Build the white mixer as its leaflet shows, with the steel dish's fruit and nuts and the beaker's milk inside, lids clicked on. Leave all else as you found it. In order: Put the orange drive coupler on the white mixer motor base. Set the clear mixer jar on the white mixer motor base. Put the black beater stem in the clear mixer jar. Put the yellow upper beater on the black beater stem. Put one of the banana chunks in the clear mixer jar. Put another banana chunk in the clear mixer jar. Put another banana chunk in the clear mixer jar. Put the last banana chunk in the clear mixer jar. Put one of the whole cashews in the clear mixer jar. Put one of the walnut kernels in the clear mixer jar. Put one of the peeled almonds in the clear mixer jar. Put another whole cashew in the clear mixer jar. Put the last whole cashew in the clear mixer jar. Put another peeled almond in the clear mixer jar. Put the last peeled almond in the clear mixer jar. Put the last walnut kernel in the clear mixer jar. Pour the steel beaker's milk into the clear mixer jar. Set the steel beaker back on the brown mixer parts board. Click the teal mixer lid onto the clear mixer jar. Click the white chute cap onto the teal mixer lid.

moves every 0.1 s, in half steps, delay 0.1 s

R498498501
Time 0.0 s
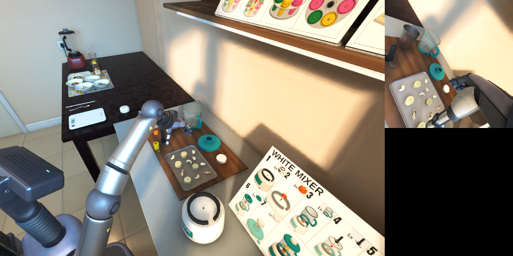C539 R486628395500600500575500567081t513490603i518589604m503590605r489590602e438624323

hold
R498492501e500492500
R497484499e499482498
R499474498e499472498
R499464498e499464498
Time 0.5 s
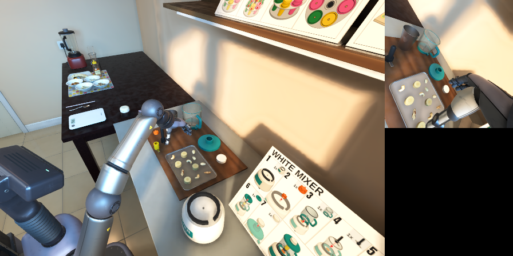C539 R485627395500600500575500567081t513490603i518589604m503590605r489590602e438622323

R500456500e500456500
R498446501e501452502
R498440501e504452507
R498434501e507454512
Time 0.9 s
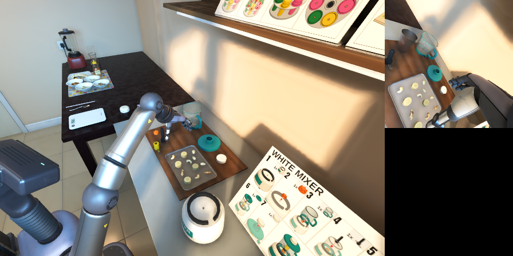C539 R486619395500600500575500567081t513490603i518589604m503590605r489590602e438614324

R498436501e505452509
R498438501e504450507
R497442499e501446502
R497442499e501446502
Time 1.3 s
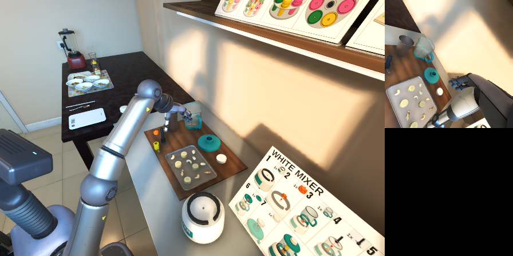C539 R486609395500600500575500566081t513490603i518589604m503590605r489590602e439606325

R498444501e500446500
R498442501e501446502
R498446501e499444498
R498444501e500446500
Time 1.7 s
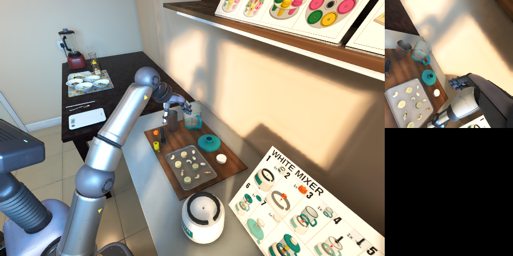C539 R486599395500600500575500566081t513490603i518589604m503590605r489590602e439597325

R500446500e499444498
R499442498e501446502
R497444499e500446500
R497444499e500446500
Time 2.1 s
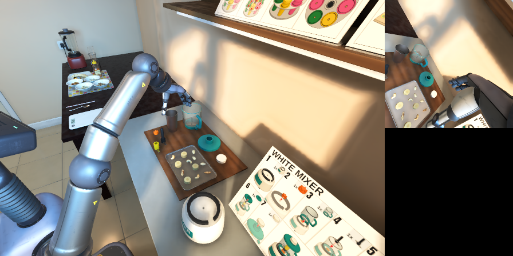C539 R486590395500600500575500567081t513490603i518589604m503590605r489590602e439588325

R498446501e499444498
R498444501e500444500
R498444501e499444498
R498442501e501446502
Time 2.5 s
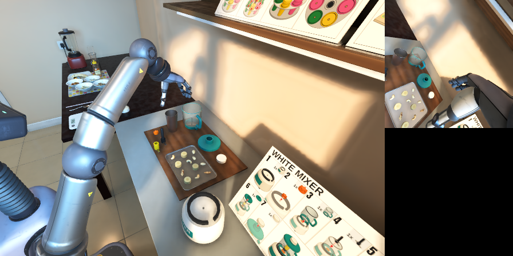C539 R486583395500600500575500567081t513490603i518589604m503590605r489590602e439581325

R498444501e499444498
R497444499e500444500
R497446499e499444498
R499444498e500446500
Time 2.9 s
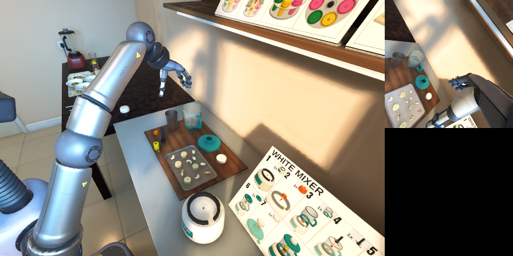C539 R486573395500600500575500567081t513490603i518589604m503590605r489590602e439572325

R500444500e501446502
R498444501e500446500
R498446501e500444500
R498446501e498444497
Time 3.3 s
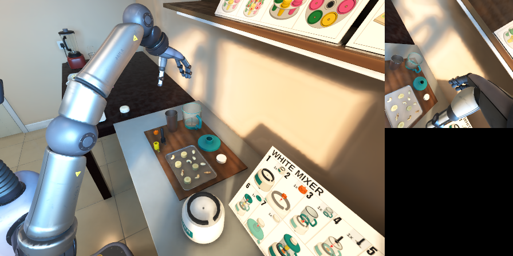C539 R486563395500600500575500567081t513490603i518589604m503590605r489590602e439561325

R497444499e498442497
R497442499e500444500
R497442499e500446500
R498444501e500446500
